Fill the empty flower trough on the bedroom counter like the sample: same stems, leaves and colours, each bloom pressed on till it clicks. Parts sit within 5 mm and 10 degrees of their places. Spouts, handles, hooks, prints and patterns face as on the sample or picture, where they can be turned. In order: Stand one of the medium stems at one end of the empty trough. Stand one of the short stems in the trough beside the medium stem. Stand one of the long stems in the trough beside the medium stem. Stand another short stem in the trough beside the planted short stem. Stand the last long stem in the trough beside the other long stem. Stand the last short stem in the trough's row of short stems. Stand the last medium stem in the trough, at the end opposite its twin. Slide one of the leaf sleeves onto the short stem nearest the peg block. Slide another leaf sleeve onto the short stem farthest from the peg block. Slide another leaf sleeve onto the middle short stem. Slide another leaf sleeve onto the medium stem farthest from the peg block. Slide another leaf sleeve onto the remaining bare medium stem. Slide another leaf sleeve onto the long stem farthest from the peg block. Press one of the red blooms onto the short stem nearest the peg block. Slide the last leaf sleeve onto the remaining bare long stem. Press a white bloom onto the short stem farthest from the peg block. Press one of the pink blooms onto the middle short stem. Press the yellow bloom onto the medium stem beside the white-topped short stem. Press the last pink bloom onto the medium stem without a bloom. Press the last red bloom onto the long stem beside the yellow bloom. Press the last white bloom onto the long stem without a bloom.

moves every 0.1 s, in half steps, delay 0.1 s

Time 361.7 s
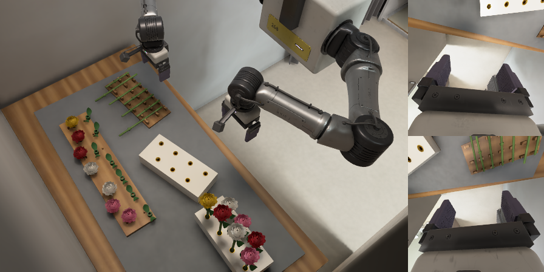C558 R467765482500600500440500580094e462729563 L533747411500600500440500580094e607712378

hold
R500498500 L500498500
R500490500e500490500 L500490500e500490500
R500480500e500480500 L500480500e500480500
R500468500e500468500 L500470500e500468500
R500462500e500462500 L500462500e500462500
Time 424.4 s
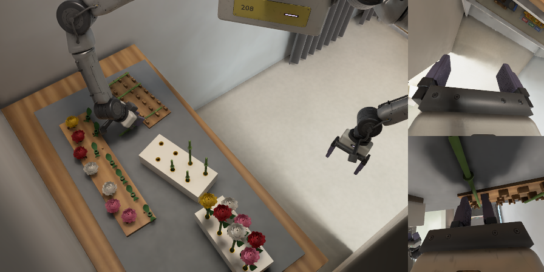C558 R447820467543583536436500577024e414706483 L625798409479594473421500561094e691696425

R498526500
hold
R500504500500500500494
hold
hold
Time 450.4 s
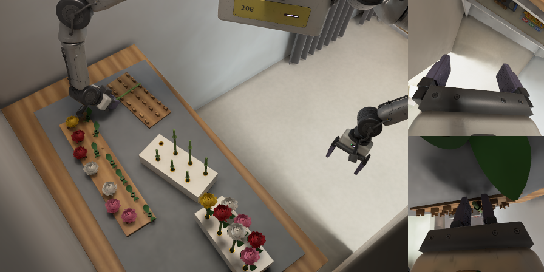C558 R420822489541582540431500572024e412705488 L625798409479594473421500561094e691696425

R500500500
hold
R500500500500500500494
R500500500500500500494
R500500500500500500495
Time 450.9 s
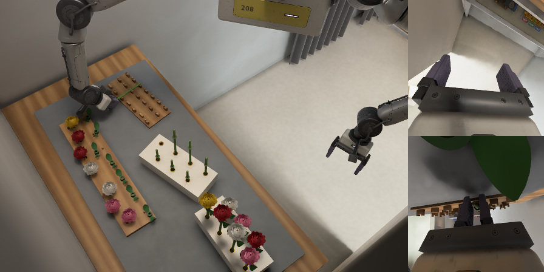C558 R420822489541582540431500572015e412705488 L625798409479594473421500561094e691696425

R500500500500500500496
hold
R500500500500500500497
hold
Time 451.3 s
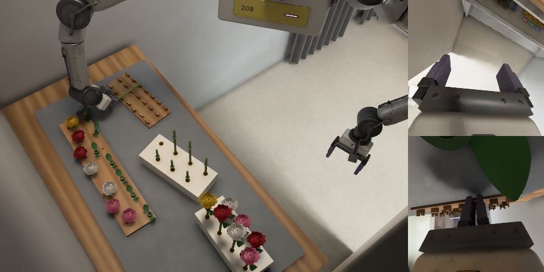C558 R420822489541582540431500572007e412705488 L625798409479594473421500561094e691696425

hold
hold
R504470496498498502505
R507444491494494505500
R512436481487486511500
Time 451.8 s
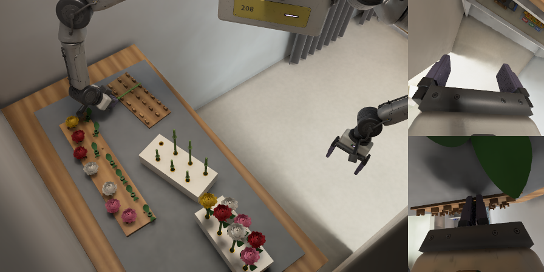C558 R421820489541582540430500572006e411703489 L625798409479594473421500562094e691696425

R524448472479480514500
R533460463475476516500
R533468463473476518500
R533470461473476518500
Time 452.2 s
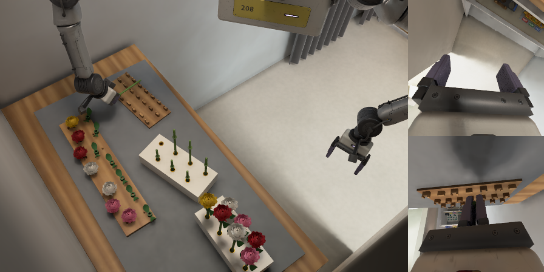C558 R425809483528590533422501562006e407690495 L625798409479594473421500562094e691696425

R533470461473476516500
R533470461471476517500
R533470459471476515500
R533470459471476513500
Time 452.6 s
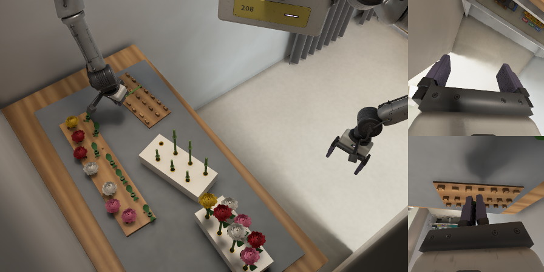C558 R431802475511598518412501548006e406685499 L625798409479594473421500561094e691696425

R533470459471476513500
R533468461469476511500
R535468461469476511500
R535468461469476509500
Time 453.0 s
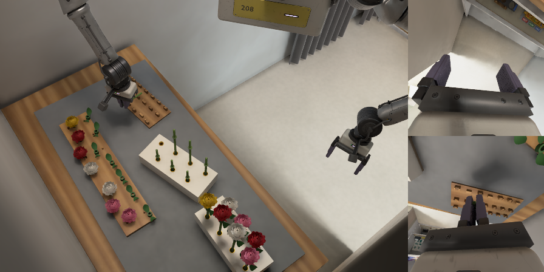C558 R438796467501600499405501532006e406683502 L625798409479594473421500561094e691696425

R537468459468476507500
R535468459468476505500
R537468459468476505500
R537466459466476503500
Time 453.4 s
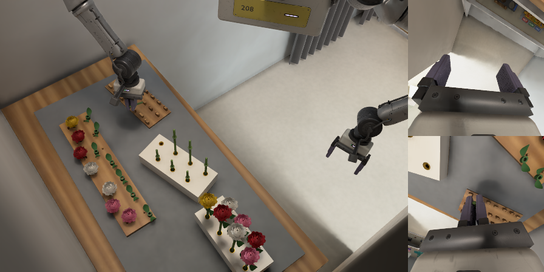C558 R445789459498597477401501515006e406682504 L625798409479594473421500561094e691696425

R539466459466476501500
R537466461468476501500
R539466461468474501500
R539466461468474499500
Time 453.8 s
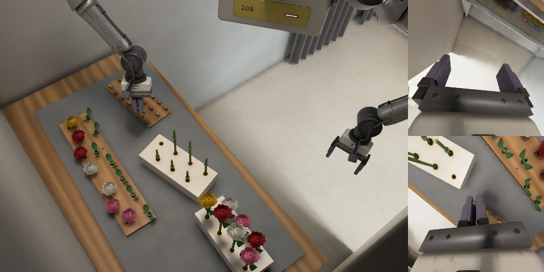C558 R453782450502589455400501498006e406682504 L625798409479594473421500561094e691696425

R541466462468476497500
R539466463467476495500
R541468462469476493500
R541476462469476491500
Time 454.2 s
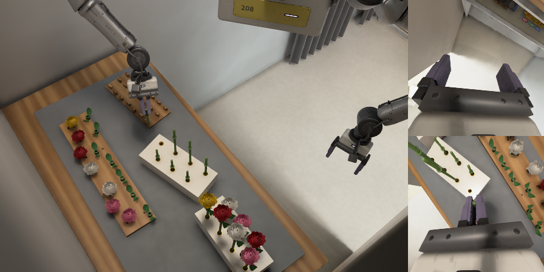C558 R461775442513577437402500480006e406683504 L625798409479594473421500561094e691696425

R539484463471476490500
R532498471475480492500
R522506480484486495500
R513510489490492497500
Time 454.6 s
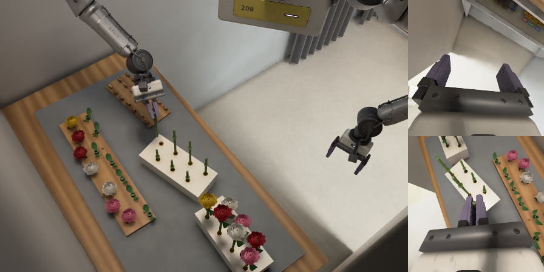C558 R469772435528562426406500465006e407687502 L625798409479594473421500561094e691696425

R505506494
hold
hold
hold
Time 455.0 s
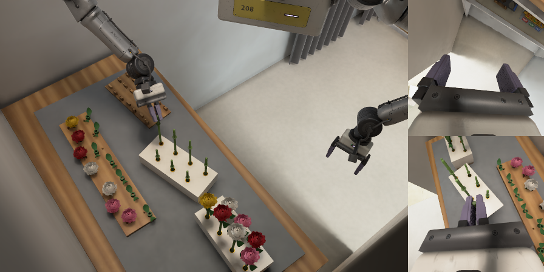C558 R471774434532558425408500461006e407690500 L625798409479594473421500561094e691696425

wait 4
R502508498
R504518498
R504522498
R502524500
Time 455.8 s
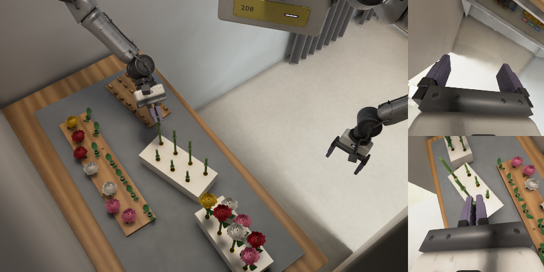C558 R471775433531558425408500461006e407691499 L625798409479594473421500561094e691696425

R500534500
R500544500e508528479
R500552500e510532477
R498550500500500500518e510530479
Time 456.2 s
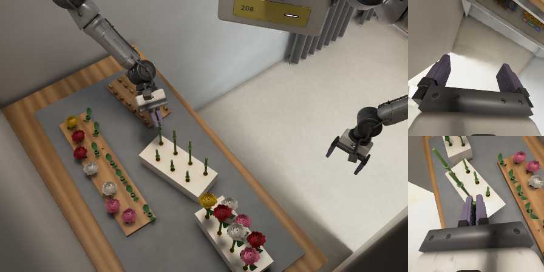C558 R471782433532558425408500461006e409696497 L625798409479594473421500561094e691696425

R500534500e507522489
hold
hold
hold
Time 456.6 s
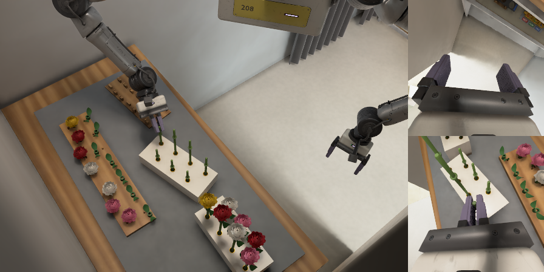C558 R471789433532558425408500461010e410700494 L625798409479594473421500562094e691696425

R500500500
hold
hold
hold
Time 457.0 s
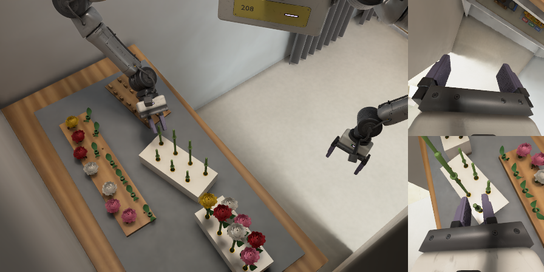C558 R471789433532558425408500461024e410700494 L625798409479594473421500562094e691696425

hold
hold
hold
hold
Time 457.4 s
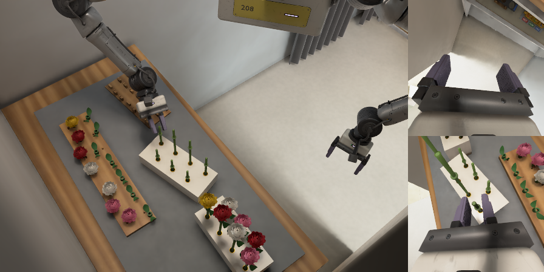C558 R471789433532558425408500461024e410700494 L625798409479594473421500561094e691696425

hold
hold
Re501502508
Re504506518
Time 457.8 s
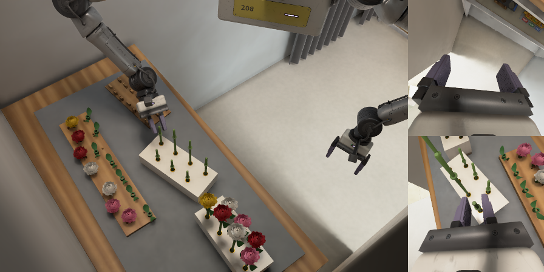C558 R471789433532558425408500461024e410700494 L625798409479594473421500561094e691696425

Re504508526
Re504510526
Re504510526
Re504508526
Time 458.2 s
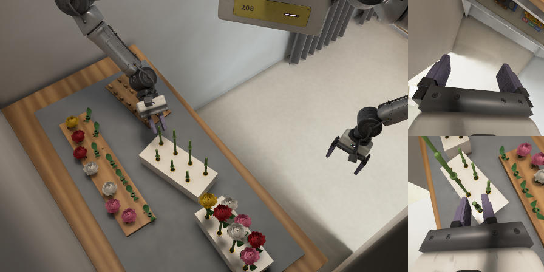C558 R471789433532558425408500461024e411701498 L625798409479594473421500562094e691696425

Re506508524
hold
R500500500
hold
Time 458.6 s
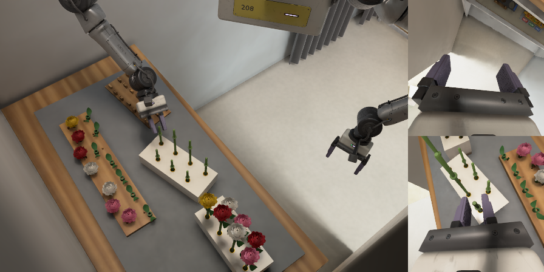C558 R471789433532558425408500461024e412703503 L625798409479594473421500562094e691695425

hold
hold
R488492525
R476480546
R465462537510498505500
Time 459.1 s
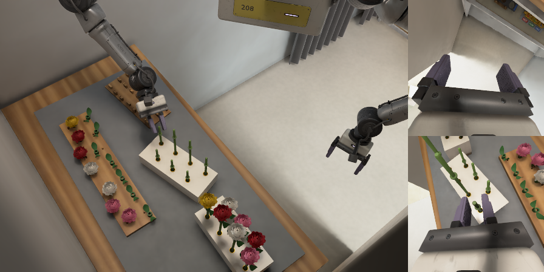C558 R471788434532558425408500461024e411702503 L625798409479594473421500561094e691696425

R464450505519496508500
R468460477521494510500
R473484470523494510500
R477498468523494510500
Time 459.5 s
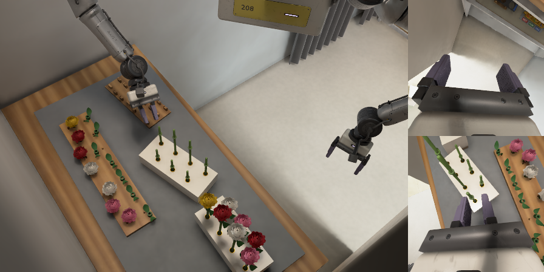C558 R463780438530567432409499459024e408690506 L625798409479594473421500562094e691695425

R475510464523494510500
R471524462525494512500
R468536461527494514500
R466546455529492516500e500498410
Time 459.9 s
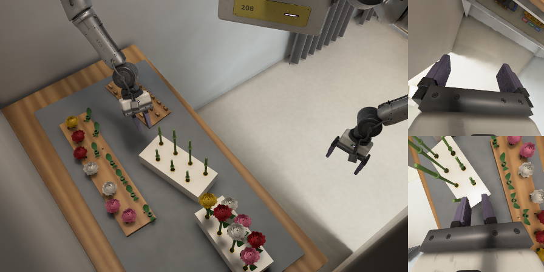C558 R458782431527579445410500455024e407688499 L625798409479594473421500562094e691695425

R461552449534492517500
R457554445534492521500
R457554445534492521500e522504388
R455554448534492521500e530516401
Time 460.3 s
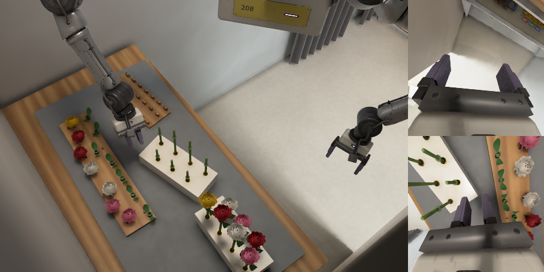C558 R450792421520592465413500450024e408687478 L625798409479594473421500561094e691696425

R457554447534492521500e536530411
R459558449534492521500e543544420
R464562455532492519500e548550428
R475558470521496512500e543546444
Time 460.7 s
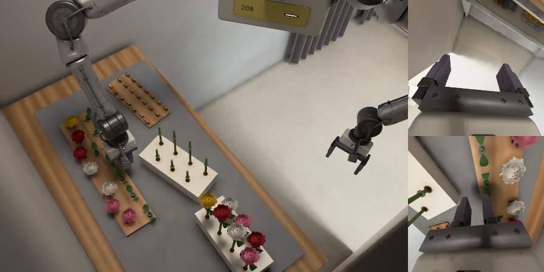C558 R441804410507599489416499445024e415693459 L625798409479594473421500561094e691696425

R486550483511498507500
R494534495
R498518498
R498506498500500502500
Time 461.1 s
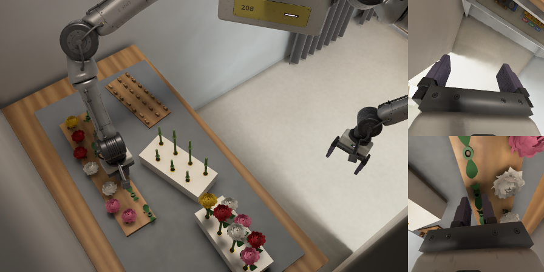C558 R438814405501600500418500443024e422701450 L625798409479594473421500561094e691696425

hold
hold
hold
R500500502
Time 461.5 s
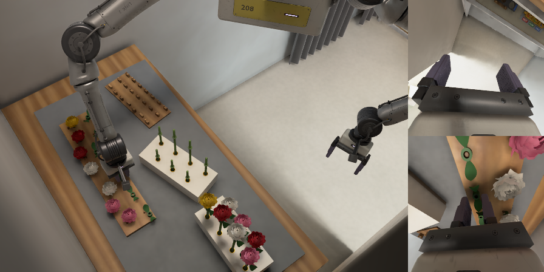C558 R437815405500600500418500443024e423702450 L625798409479594473421500562094e691696425

hold
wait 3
R500516498
R500532496
R502538498
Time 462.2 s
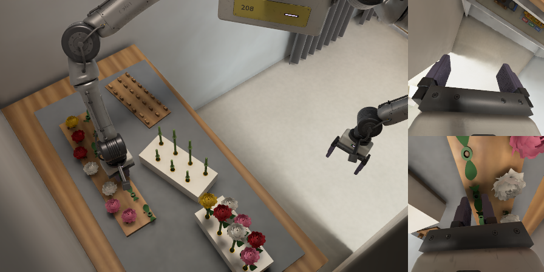C558 R437816405500600500418500443024e423702450 L625798409479594473421500561094e691696425

R500532500
R500520500
hold
hold
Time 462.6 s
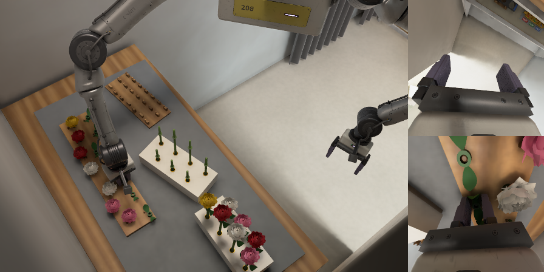C558 R437822405500600500418500443024e427708448 L625798409479594473421500561094e691696425

R498500500500500500494
hold
hold
hold
hold
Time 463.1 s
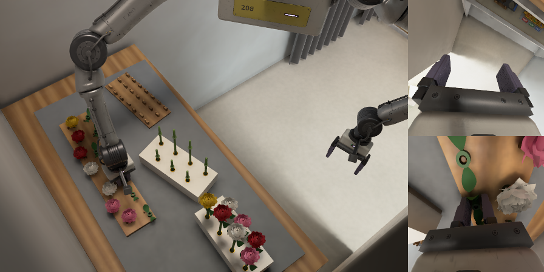C558 R437822405500600500418500443024e427708448 L625798409479594473421500562094e691696425

R502500500500500500494
hold
R502500500500500500495
hold
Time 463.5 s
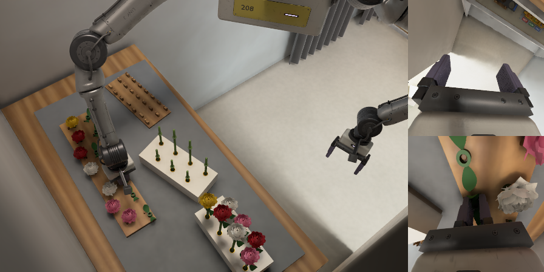C558 R437822405500600500418500443015e427708448 L625798409479594473421500562094e691696425

R498500500500500500495
hold
hold
hold
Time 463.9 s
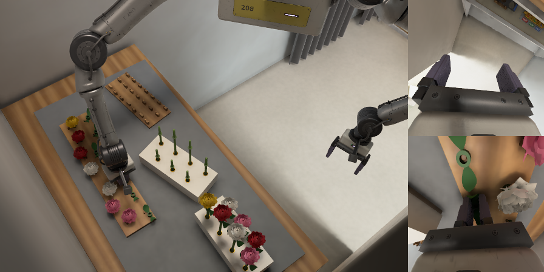C558 R437822405500600500418500443015e427708448 L625798409479594473421500561094e691696425

R502476502
R506450503500498500500
R521426510500492500500e462450523
R540420517502488500500e462452529
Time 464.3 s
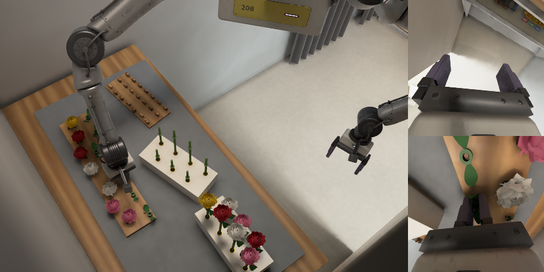C558 R438818405500600500418500443015e424704450 L625798409479594473421500562094e691696425

R556420523500484500500e468454525
R563422527500482500500
R565424529500480498500
R567426528502480498500
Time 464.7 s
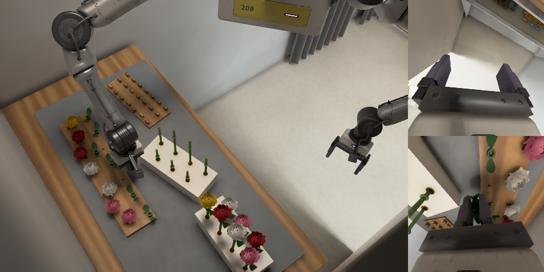C558 R448801409499600499424499435015e417694455 L625798409479594473421500562094e691696425

R569432530502480500500
R571440530500480500500
R559462527500484500500
R544484518500488500500
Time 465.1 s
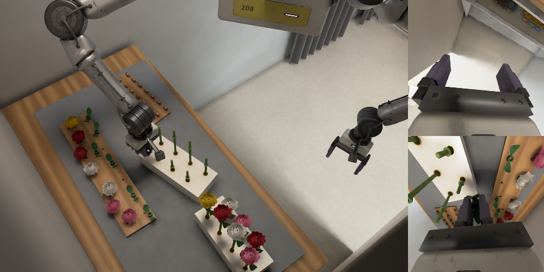C558 R462787415500600500434500425015e415689457 L625798409479594473421500562094e691696425

R527498512502492500500e507500485
R515500507
R504500502
hold
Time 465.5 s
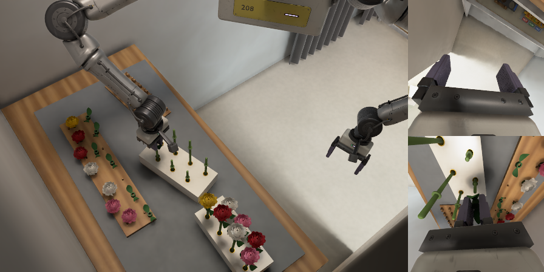C558 R468785418500600500439500421015e415688455 L625798409479594473421500561094e691695425

hold
hold
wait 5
R502520502
R502536504
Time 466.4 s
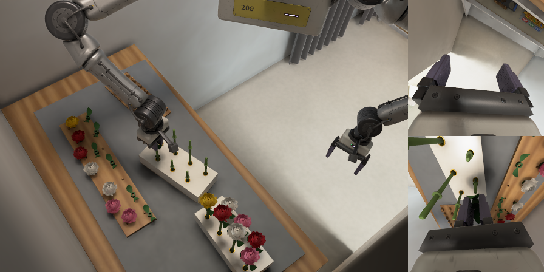C558 R468785418500600500439500421015e416689455 L625798409479594473421500562094e691696425

R504538504
R500526502
R500518500
R500518500
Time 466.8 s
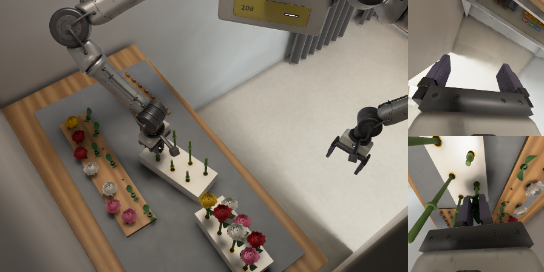C558 R469792419500600500439500421015e417692454 L625798409479594473421500561094e691696425

R500528500
R498540500
R498546500
R498542500500500500510
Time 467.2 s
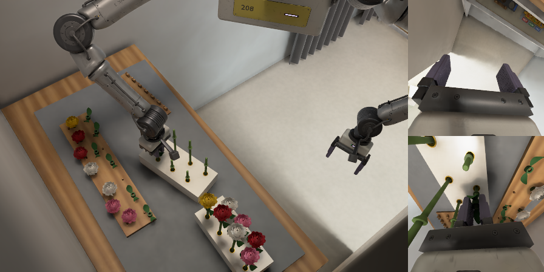C558 R468799419500600500439500421015e419696453 L625798409479594473421500561094e691696425

R498526500500500500508
hold
hold
hold
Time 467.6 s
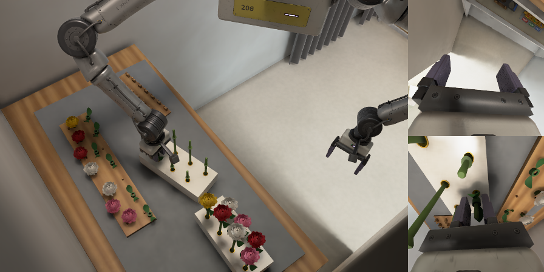C558 R468803419500600500439500421023e421699452 L625798409479594473421500562094e691696425

hold
hold
hold
hold
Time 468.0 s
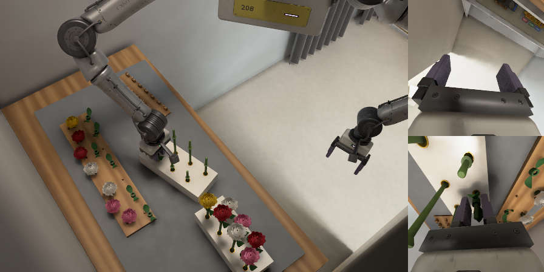C558 R468803419500600500439500421023e421699452 L625798409479594473421500562094e691696425

hold
hold
R500474500e492480501
R500448500e482464506
R498420496e475450514
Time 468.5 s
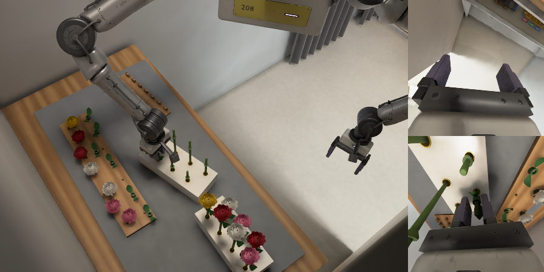C558 R468800419500600500439500421023e420698452 L625798409479594473421500561094e691696425

R495416494500502500500e475450518
R481448469500508500500
R463498447500516500500
R454540432500520500500
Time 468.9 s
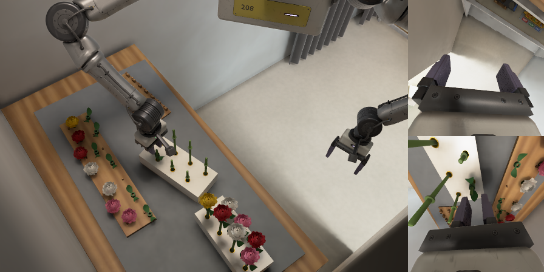C558 R465787415500600500436500423023e416689454 L625798409479594473421500562094e691695424

R456558432500520500500
R456568436500520500500
R456570438500520500500
R456572438498520500500
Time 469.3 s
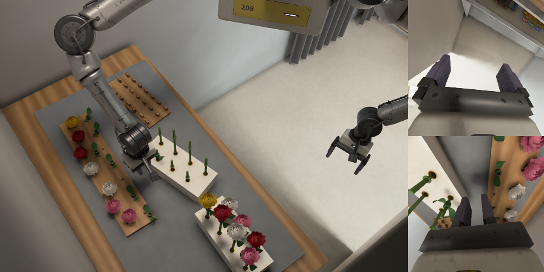C558 R456799401500600500426500433023e421694449 L625798409479594473421500561094e691695425

R461568441498518500500e545548462
R470558456498512500500
R481542471500508500500
R491528487
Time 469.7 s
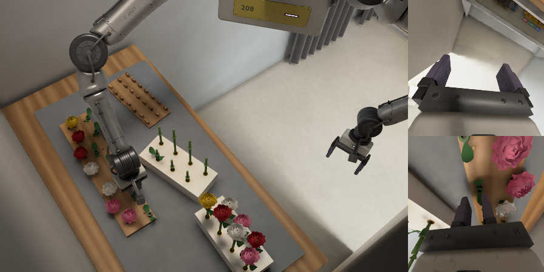C558 R449812391500600500419500441023e429704442 L625798409479594473421500561094e691696425

R495514492
R498506496
hold
hold
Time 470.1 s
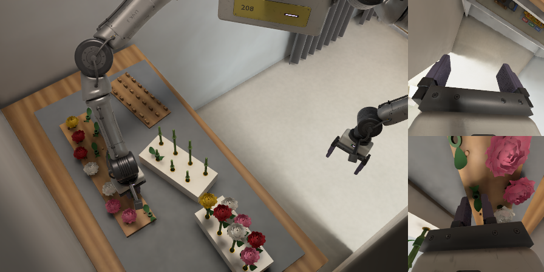C558 R448815389500600500418500442023e432707441 L625798409479594473421500561094e691696425

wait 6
R500516500500502500500
R502530500
R504538500
R502532498
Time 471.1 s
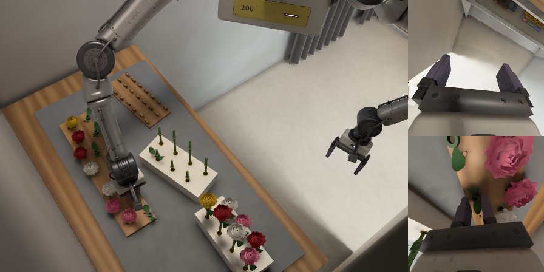C558 R448818389500600500418500443023e433710441 L625798409479594473421500561094e691696425

R498520500
hold
hold
R500500500500500502494
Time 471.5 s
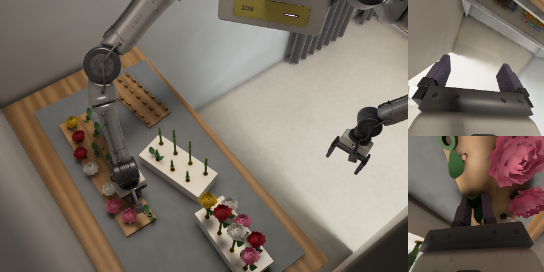C558 R448822389500600500418500443023e436713440 L625798409479594473421500561094e691696425

hold
hold
hold
R500500500500500500494
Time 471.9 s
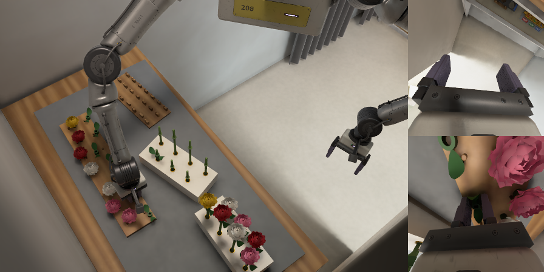C558 R448822389500600500418500443020e436713440 L625798409479594473421500562094e691696425

hold
R500500500500500498495
hold
R500500500500500500495
